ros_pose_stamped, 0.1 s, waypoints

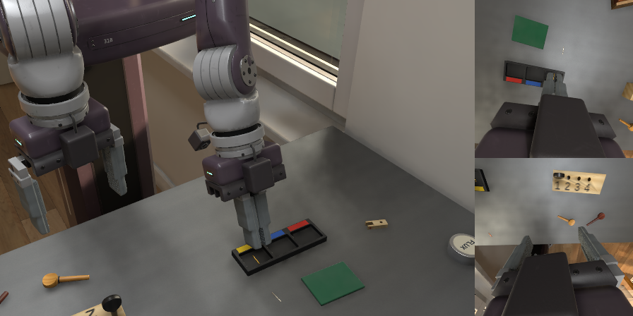R 367 -283 128, 0 0 -100, 0 -100 0, 94. L 502 -108 48, 36 -7 -93, -21 -98 0, 5. Camera 830 -456 513, -59 56 -58, 69 73 0
right_pose: {position: {x: 0.3669, y: -0.2834, z: 0.1284}, orientation: {x: 1.000, y: 0.000, z: 0.002, w: 0.001}}
right_gripper: {position: 0.0940}
left_pose: {position: {x: 0.5022, y: -0.1083, z: 0.0480}, orientation: {x: 0.977, y: -0.103, z: 0.184, w: 0.019}}
left_gripper: {position: 0.0052}

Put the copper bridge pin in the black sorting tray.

right_pose: {position: {x: 0.3669, y: -0.2838, z: 0.1278}, orientation: {x: 1.000, y: 0.000, z: 0.000, w: 0.000}}
left_pose: {position: {x: 0.4449, y: -0.0817, z: 0.0680}, orientation: {x: 0.985, y: -0.057, z: 0.165, w: 0.006}}
left_gripper: {position: 0.0087}
